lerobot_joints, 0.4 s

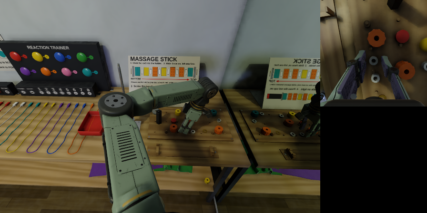R joints -40 92 96 94 95 97 35, 753 -1 40, -5 26 -97, 100 3 -4, 34. Torso joints 617. Base. Head 11 42. Camera 238 17 624, 73 15 -67, 20 -98 0
{"j1.pos": -39.8, "j2.pos": 92.4, "j3.pos": 96.4, "j4.pos": 93.9, "j5.pos": 94.5, "j6.pos": 97.1, "j7.pos": 34.6, "grip.pos": 28, "t1.pos": 617.3, "forward.pos": 0.0, "left.pos": 0.0, "turn_left.pos": 0.0, "pan.pos": 11.5, "tilt.pos": 41.7}

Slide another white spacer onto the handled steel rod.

{"j1.pos": -39.7, "j2.pos": 91.2, "j3.pos": 97.9, "j4.pos": 93.7, "j5.pos": 95.9, "j6.pos": 95.7, "j7.pos": 34.4, "grip.pos": 25, "t1.pos": 617.4, "forward.pos": -0.1, "left.pos": 0.0, "turn_left.pos": 0.0, "pan.pos": 11.4, "tilt.pos": 41.7}
